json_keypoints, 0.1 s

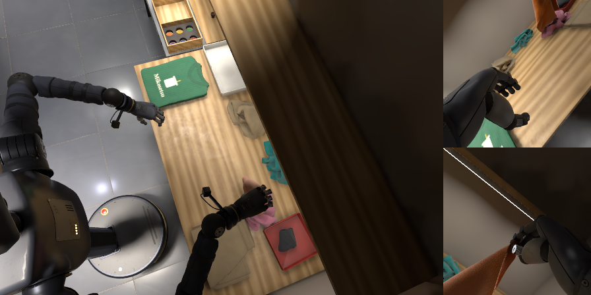R 719 -140 1241, 64 8 -77, 76 10 64, 0, tips 17 48 122, 22 59 127, 3 53 125, -12 49 122, -28 55 108. L 442 338 1033, 8 -4 -100, -90 42 -9, 50, tips 15 -14 124, 21 -79 125, 4 -79 125, -13 -79 122, -28 -81 110. Base. Camera 477 -191 2136, 18 27 -95, 92 -38 7
{"right": {"points": [642.8, -150.0, 1333.2, 711.5, -141.0, 1234.7, 726.7, -138.9, 1247.5], "thumb": [16.7, 48.2, 121.8], "index": [22.0, 58.9, 126.7], "middle": [3.3, 52.9, 124.9], "ring": [-12.3, 48.7, 122.0], "little": [-27.7, 55.2, 108.5]}, "left": {"points": [432.8, 343.2, 1152.6, 410.4, 352.6, 1030.0, 473.4, 323.4, 1036.1], "thumb": [15.3, -14.3, 124.1], "index": [21.3, -79.0, 125.2], "middle": [4.1, -78.9, 125.2], "ring": [-12.8, -79.1, 121.8], "little": [-27.8, -81.1, 109.6]}, "base": [0.0, 0.0, 0.000]}

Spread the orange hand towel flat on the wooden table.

{"right": {"points": [638.1, -144.2, 1352.8, 706.5, -135.3, 1254.1, 721.7, -133.2, 1266.9], "thumb": [17.7, 59.6, 116.6], "index": [20.1, 42.8, 120.6], "middle": [3.9, 49.2, 122.8], "ring": [-12.3, 48.6, 122.0], "little": [-27.8, 55.2, 108.4]}, "left": {"points": [432.6, 343.2, 1152.9, 410.2, 352.7, 1030.3, 473.4, 323.4, 1036.5], "thumb": [15.5, -14.0, 124.1], "index": [21.2, -79.2, 125.2], "ring": [-12.8, -78.4, 121.8], "little": [-27.7, -81.3, 109.6]}, "base": [0.1, 0.0, 0.000]}
